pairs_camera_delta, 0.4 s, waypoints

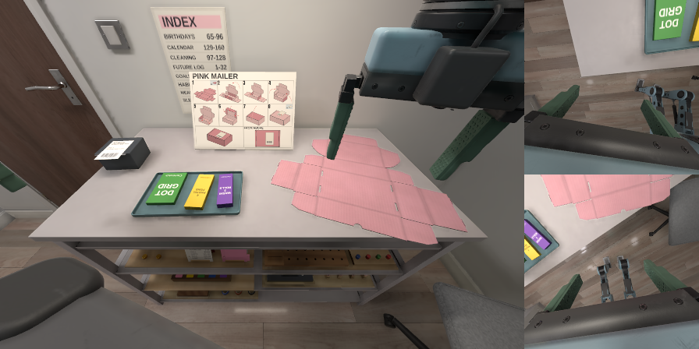R 150 -21 215, 0 74 67, 95 22 -24, 110. L -490 3 319, 0 74 67, 95 22 -24, 110. Base. Camera 426, 0 -74 -67

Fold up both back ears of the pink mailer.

R: position x=+1 y=+0 z=+0 | L: position x=+0 y=+0 z=+0 rotation rx=+0.0 ry=+0.0 rz=+0.1 | base forward=+48 left=-65 turn_left=-0.2
